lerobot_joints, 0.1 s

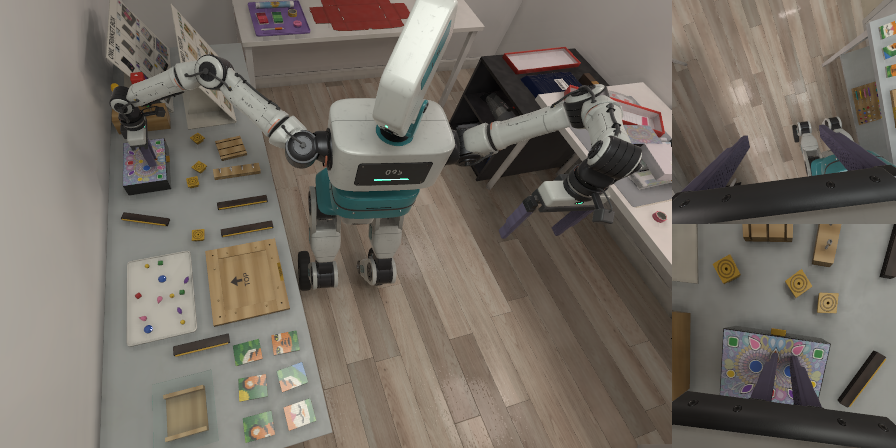R joints 61 137 -116 61 -45 65 169, -164 -743 77, 0 -1 -100, 99 16 0, 23. L joints -18 140 49 88 139 -106 35, 379 278 424, 0 0 -100, 0 -100 0, 128. Torso joints 307. Base. Camera 748 -305 1121, -50 15 -85, 11 99 10
{"right_j1.pos": 61.0, "right_j2.pos": 137.1, "right_j3.pos": -116.0, "right_j4.pos": 60.9, "right_j5.pos": -44.7, "right_j6.pos": 64.8, "right_j7.pos": 169.0, "right_grip.pos": 18, "left_j1.pos": -17.9, "left_j2.pos": 140.4, "left_j3.pos": 48.6, "left_j4.pos": 87.5, "left_j5.pos": 138.8, "left_j6.pos": -106.5, "left_j7.pos": 34.9, "left_grip.pos": 100, "t1.pos": 307.3, "forward.pos": 0.0, "left.pos": 0.0, "turn_left.pos": 0.0}

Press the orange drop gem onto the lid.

{"right_j1.pos": 62.0, "right_j2.pos": 136.4, "right_j3.pos": -116.9, "right_j4.pos": 60.0, "right_j5.pos": -44.6, "right_j6.pos": 64.9, "right_j7.pos": 168.5, "right_grip.pos": 18, "left_j1.pos": -17.8, "left_j2.pos": 140.7, "left_j3.pos": 48.8, "left_j4.pos": 87.4, "left_j5.pos": 139.0, "left_j6.pos": -106.6, "left_j7.pos": 35.0, "left_grip.pos": 100, "t1.pos": 306.6, "forward.pos": -0.1, "left.pos": 0.0, "turn_left.pos": 0.0}
